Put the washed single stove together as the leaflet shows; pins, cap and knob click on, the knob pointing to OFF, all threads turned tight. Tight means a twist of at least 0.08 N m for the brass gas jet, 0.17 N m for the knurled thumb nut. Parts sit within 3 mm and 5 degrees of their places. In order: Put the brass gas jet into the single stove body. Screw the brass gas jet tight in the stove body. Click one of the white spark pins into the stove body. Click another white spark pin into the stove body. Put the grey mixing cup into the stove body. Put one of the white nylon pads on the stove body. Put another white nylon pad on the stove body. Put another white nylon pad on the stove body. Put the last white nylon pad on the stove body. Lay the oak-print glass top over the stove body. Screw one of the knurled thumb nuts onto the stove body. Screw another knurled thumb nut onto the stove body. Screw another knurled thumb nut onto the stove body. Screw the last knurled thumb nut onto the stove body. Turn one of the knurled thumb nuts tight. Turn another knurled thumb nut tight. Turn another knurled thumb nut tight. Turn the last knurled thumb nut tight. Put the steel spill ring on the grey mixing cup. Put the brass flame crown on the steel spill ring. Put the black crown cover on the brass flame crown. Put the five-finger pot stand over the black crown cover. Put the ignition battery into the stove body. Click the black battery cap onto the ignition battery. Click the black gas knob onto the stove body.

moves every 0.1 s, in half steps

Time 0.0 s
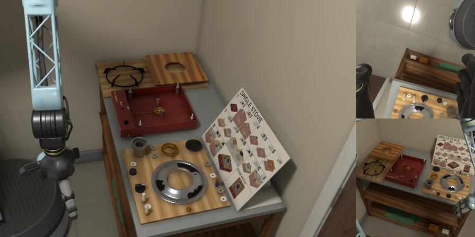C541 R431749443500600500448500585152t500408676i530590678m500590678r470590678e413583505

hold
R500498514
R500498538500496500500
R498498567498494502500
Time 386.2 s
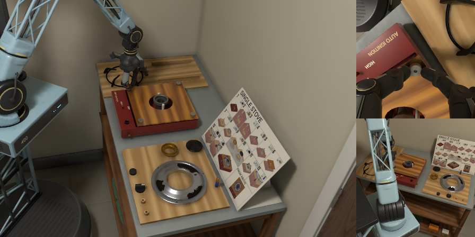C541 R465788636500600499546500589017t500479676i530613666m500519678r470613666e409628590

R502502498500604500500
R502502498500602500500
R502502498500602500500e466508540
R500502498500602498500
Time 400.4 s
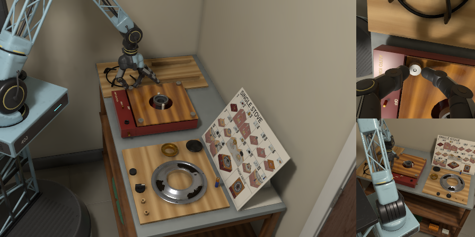C541 R465787636500600499592500539019t500477676i530624657m500520678r470625657e401629598

Rt500504500m500495500
Rt500504500m500495500
Rt500501500m500498499
Rt500504499i500498502m500493497r500497502
R498508500500504500500t500505499i500496504m500491497r500496504
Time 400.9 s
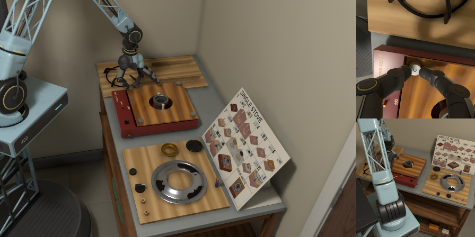C541 R465787636500600499592500539012t500481676i530624657m500516678r470624658e401629598

R498514500500514500500i500495505r500495504
R498514498500536500500t500505498i500495504m500492498r500495504
R498516498500554500500i500498501m500491497
R498516498500564502500t500506498i500499500m500490497r500496503e485514531
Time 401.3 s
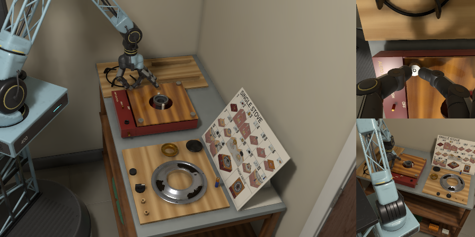C541 R465788636501600500599500515010t500482675i530616664m500515677r470618662e400630600

R498516498500568502500t500507498i500503498m500489497e481516533
R498516498500566500500i500504497m500488496r500497503
R497516496498566500500t500507498i500504497m500487496r500497502
R495516497498564500500t500506498i500502498m500486495
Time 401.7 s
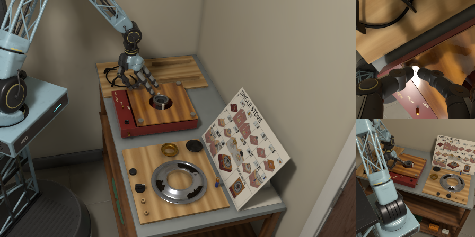C541 R466787636500600500594500466005t500485674i530617663m500513676r470615665e395632605

R495518497498560500500t500506498m500486495r500500499
R493518497500554500500t500506498i500499500m500485494r500498501
R493518497500546502500i500496503m500484494
R494518499498538502500t500507497i500494504m500483493r500497503
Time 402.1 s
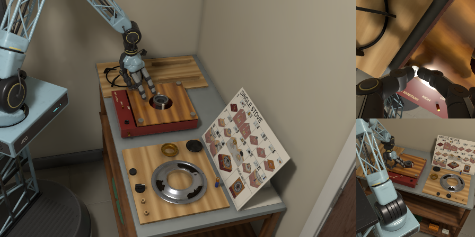C541 R466787635501600501574500432003t500486673i530616664m500513676r470612666e391633609

R494518499498530502500t500508497i500493505m500482493r500497502
R494518499498524500500t500509497m500481492r500497502e491514522
R494518499498516500500i500496502m500480491e493514519
Rt500510496m500479491r500498501e500512514
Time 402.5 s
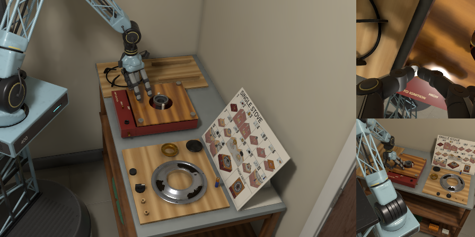C541 R466787635501600500561499421004t500486673i530609669m500513676r470609669e389634611

R496518501500504502500t500511496i500498501m500477490
hold
Rt500512495i500498501m500475489r500498501
R494516501i500499501m500476489r500499501
R494510501t500504498i500505497m500487494r500505497
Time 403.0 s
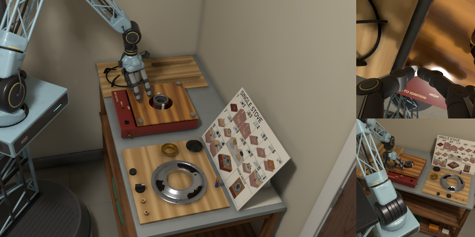C541 R466787635500600500561500421003t500486673i530606670m500513676r470607670e389634611

R494504501t500493501i500512492m500503500r500513491
R494496501t500486503i500515489m500512502r500516489
R494482499t500485503i500513490m500514502r500513490
R498466498
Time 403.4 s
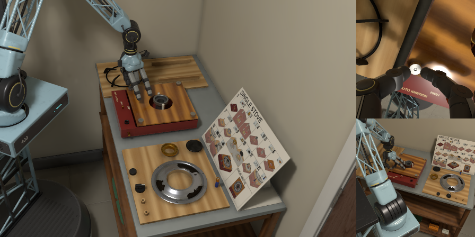C541 R465786635500600500560500420022t500476675i530621660m500521677r470622659e388633610

R500464498t500495501m500505501
R502480500t500499500m500501500
hold
hold
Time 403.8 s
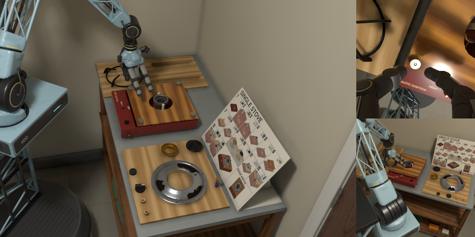C541 R465781635500600500560500420031t500472676i530624657m500526678r470625657e386631608

hold
Rt500499500m500501500
Rt500487504i500494505m500512504r500494505
Rt500465507i500483513m500535506r500482513
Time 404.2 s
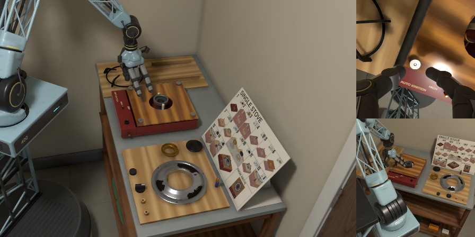C541 R465781635500600500560500420043t500466678i530621660m500533680r470621660e386631608

Rt500450504i500472518m500547503r500474518
Rt500448497i500472516m500546497r500473516
Rt500464493m500531494
Rt500480494m500519495r500490504
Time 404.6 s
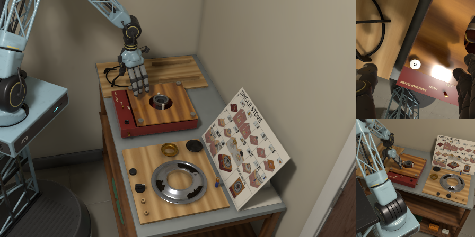C541 R465781635500600500560500420147t500413678i530592678m500584680r470593678e386631608

Rt500491496
hold
R501500494500496500500t500500499i500497500m500498500r500497500
R503500477500482500500t500504499i500494500m500493500r500494500
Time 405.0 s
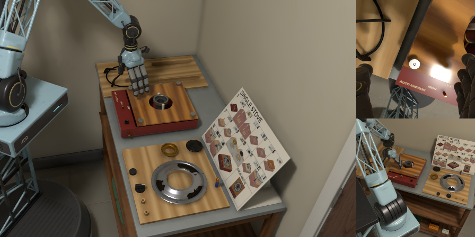C541 R465781634500600500562500422152t500410676i530588678m500588678r470589678e387631608

R506498461500468500500t500508500i500491500m500490500r500491500
R508498450500462500500t500510500i500490500m500490500r500491500
R511500444500458500500t500510500i500490500m500490500r500490500e521484466
R514500435500448500500t500509500i500490500m500490500r500490500
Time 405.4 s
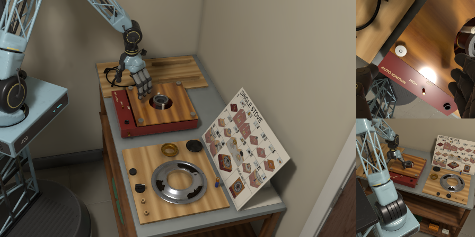C541 R467781623500600500583500445130t500421677i530576679m500575679r470576679e391627601

R515500427500442500500t500507499i500490499m500489499r500490499
R516498423500440500500t500506499i500490499m500489499r500490499
R516500425498440498500t500506500i500489500m500489500r500489500
R519500426498440500500t500507500i500490500m500490500r500489500
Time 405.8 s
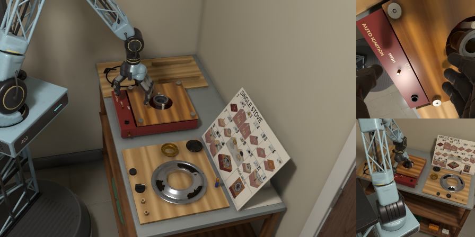C541 R471781607501600500599499488110t500428676i530563678m500561678r470563678e399623589

R521500426500440500500t500508500i500489500m500489500r500489500
R520500424500440500500t500509500i500489500m500489500r500489500
R521498426500440500500t500510499i500488500m500488500r500489500
R523498428500440500500t500510499i500495500m500495500r500495500
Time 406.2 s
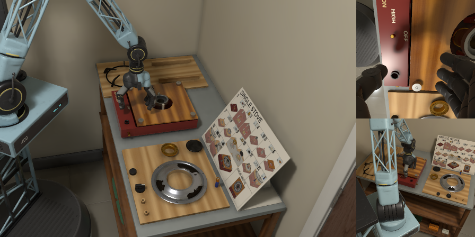C541 R476781591500600500594499534087t500438676i530549678m500548678r470550678e406620576

R523500426500440500500t500510500i500495500m500495500r500495500e525494456
R525500427500440500500t500510500i500496500r500495500e525496456
R525500429498440498500t500510500r500496500
R529500427498440498500t500504500i500497500m500497500
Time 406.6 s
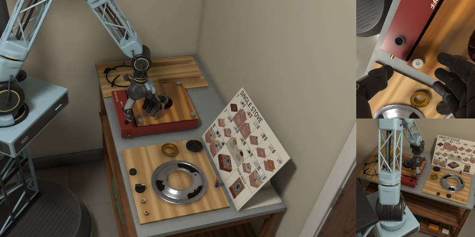C541 R481781575501600500569499572073t500449676i530545678m500545678r470545678e412619565

R529500429500440500500t500501500i500499500m500499500
R529500429500440500500t500502500
R529500429500440500500t500505500i500498500m500498500r500498500
R532500430500440500500t500515498i500492499m500493499r500492499
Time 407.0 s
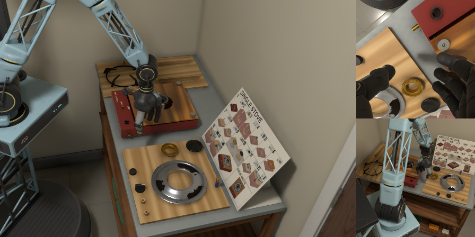C541 R488781559500600501530499595068t500452676i530544678m500543678r470544678e418619553

R534500430500440500500t500501500i500499500m500501500r500499500
R536500432500440500500t500499500i500502500r500502500
R534498432500440500500e523510454
R536500434500442500500
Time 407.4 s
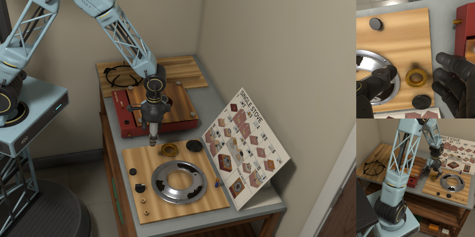C541 R496781544499600501484498599067t500454675i530544678m500544678r470544678e424621541

R538502433500442500500
R540500433500442500500
R538504435500444498500
R537516440500446498500
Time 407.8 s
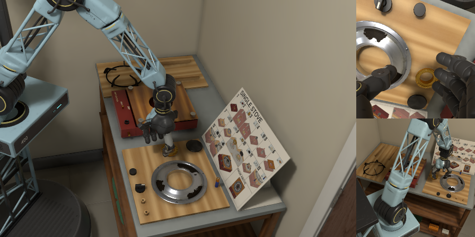C541 R505782530499600501444498583068t500454675i530544678m500545678r470544678e429624530

R536528446500450500500
R526538459500464500500
R514542475500480500500
R506538489500490498500
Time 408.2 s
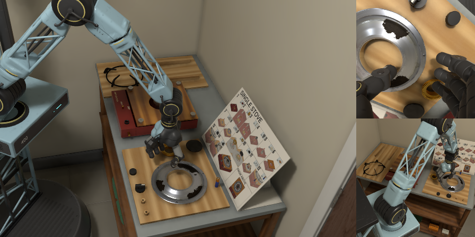C541 R509790522498600501426497567068t500454675i530544678m500545678r470544678e437630521

R501530496
R500516500
hold
hold
hold
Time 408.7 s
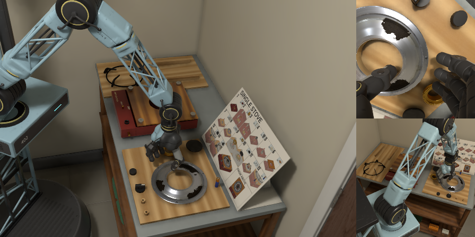C541 R510793522499600501425498567068t500454675i530544678m500545678r470544678e439632520

R500514500500498500500
R500532502e522516509
R500540500e526522510
R498538500498500500500e525522502
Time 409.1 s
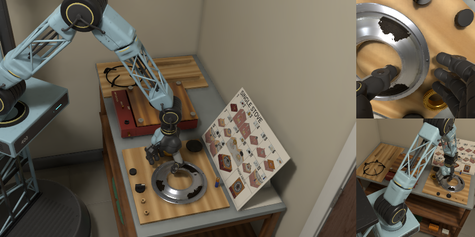C541 R510799522498600501425498566068t500454675i530544678m500545678r470544678e443635521

R498534500e520520499
R500526500500500500500e516516499
R500514502
hold
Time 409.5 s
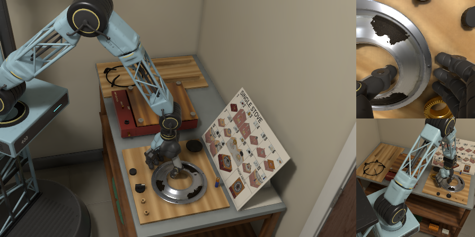C541 R510804522498600501425498566068t500454675i530544678m500545678r470544678e447639521

hold
Rt500501500i500499500m500498500r500498500
Rt500505500i500495500m500495500r500495500
hold
Rt500505500i500495500m500495500r500495500
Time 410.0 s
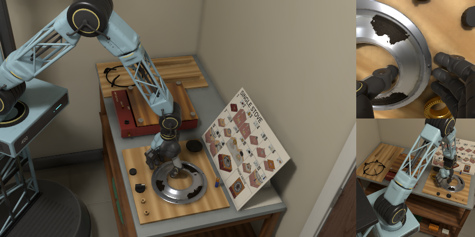C541 R510804522498600501425498566061t500457675i530541678m500541678r470541678e446639521

Rt500505500i500495500m500495500r500495500
Ri500495500m500495500r500495500
Rt500499500i500495500m500495500r500495500
Ri500495500m500501500r500495500
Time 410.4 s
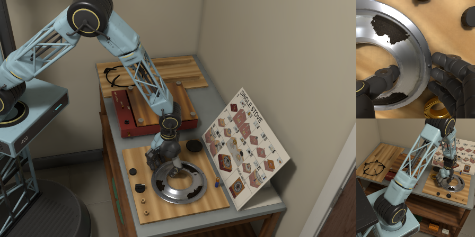C541 R510804522498600501425498566055t500459676i530535678m500537678r470536678e446639521

Rt500499500i500495500m500501500r500495500
Ri500495500r500495500
Rt500504500i500498500m500497500r500498500
Rt500516497i500494499m500491499r500494499
Rt500527493i500489497m500486497r500489497
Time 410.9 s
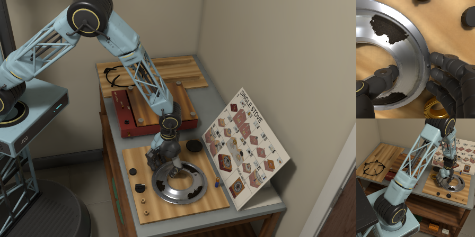C541 R510804522498600501425498566053t500459676i530532678m500536678r470532678e446639521

Rt500529491i500486496m500486496r500486496
R500498500t500527491i500483495m500485496r500483495
R500482500i500482495m500484496
R500466500t500526492
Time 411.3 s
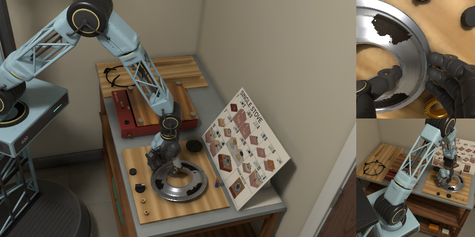C541 R510803522498600501425498566045t500465674i530531678m500533678r470531678e446638521

R498454500
R498452500
R500468500
R500488498
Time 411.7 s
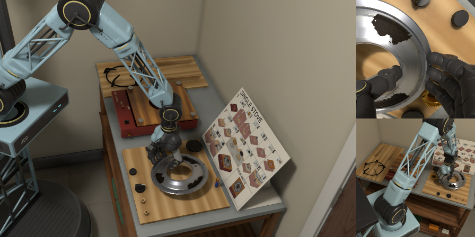C541 R509794522498600501425498566045t500465674i530531678m500533678r470531678e440633521

hold
hold
R500476500
R500454502
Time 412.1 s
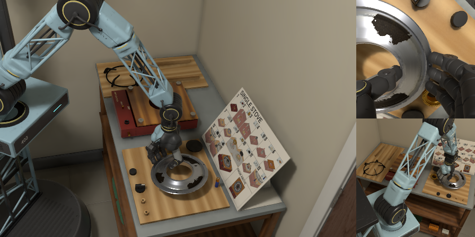C541 R510793522498600501425498566045t500465674i530531678m500533678r470531678e439632521

R494432513500496500500
R489428530500490500500
R479450562500480500500e465470532
R472482589500470500500
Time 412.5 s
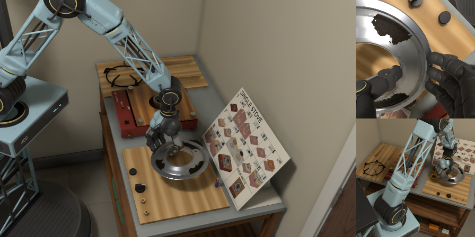C541 R507779529498600501420498560045t500465674i530531678m500533678r470531678e430625524

R470498604498466502500
R466500605498466502500
R466500605500466502500
R466500605502466502500
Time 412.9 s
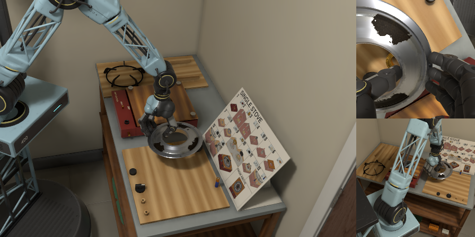C541 R500779552496600500407497537045t500465674i530531678m500533678r470531678e428623532

R466498605502466502500
R466498605500466500500
R466500605500466500500e497502543
R465500603500466502500e501504542
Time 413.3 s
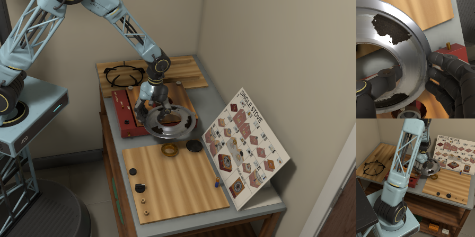C541 R492780575496600499401496512045t500465674i530531678m500533678r470531678e428623540

R465498603500466502500e502506540
R467498602502466502500e504506540
R467498600502468502500e504508538
R470500594500470500500
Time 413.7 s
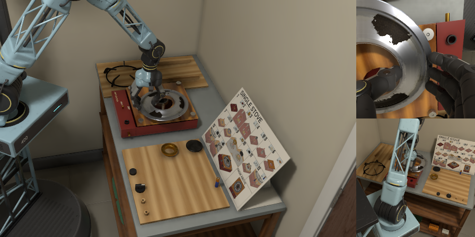C541 R485779597494600498401494486045t500465674i530531678m500533678r470531678e428624549

R475504575500476500500
R482506551502484500500
R492504526502492500500
R497500507
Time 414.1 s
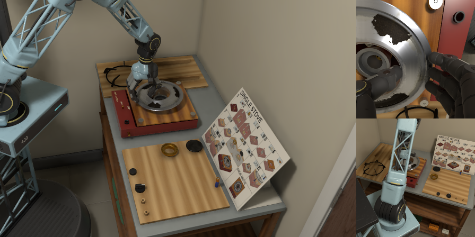C541 R481781610494600497404494473045t500465674i530531678m500533678r470531678e430627555

hold
hold
hold
R500510498
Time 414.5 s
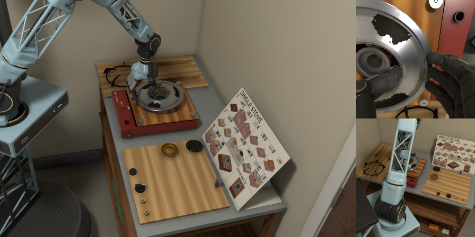C541 R481781610494600497404494473045t500465674i530531678m500533678r470531678e430627555

R499522496
R500528498
R500526500502500500500
R500520500
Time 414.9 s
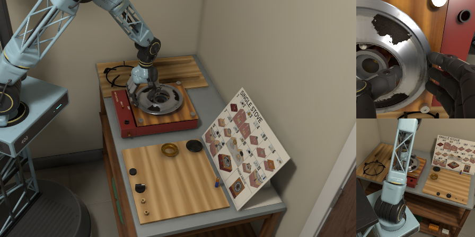C541 R480786609494600498404493473045t500465674i530531678m500533678r470531678e433629556

R500516498
R500508500
Rt500519495i500486496m500488497r500487497
Rt500506499i500495499m500496499r500495499
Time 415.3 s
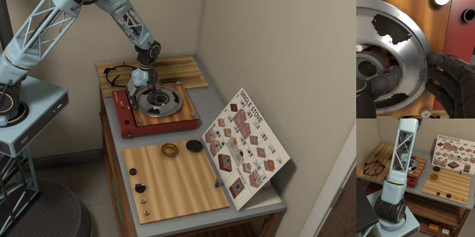C541 R481789609494600498404493473045t500465674i530531678m500533678r470531678e435630556

R500498500502500498500t500499500i500501500m500501500r500501500
hold
R498498498501500496500t500501500
R493496497504500485500t500501500
